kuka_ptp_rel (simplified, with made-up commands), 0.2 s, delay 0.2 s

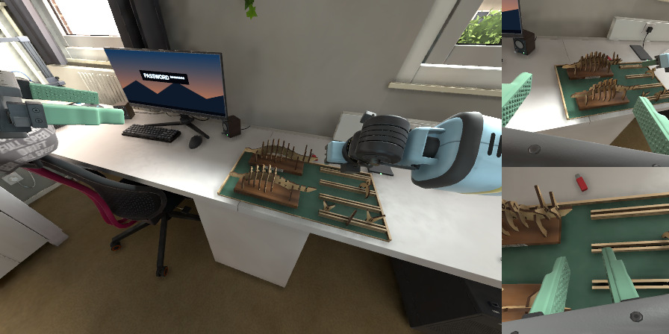R joints 129 56 -92 115 -128 79 77, 613 -294 863, 64 -15 -75, -23 -97 0, 36. L joints 93 52 -14 126 -97 75 14, 519 210 1083, 65 -66 -37, -71 -70 0, 110. Torso joints 272. Base. Camera 238 -7 1181, 76 -6 -65, -8 -100 0

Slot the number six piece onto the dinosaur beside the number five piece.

R: PTP_REL {A1 -1.94, A2 6.04, A3 0.43, A4 -1.58, A5 1.30, A6 -6.38, A7 -8.01}
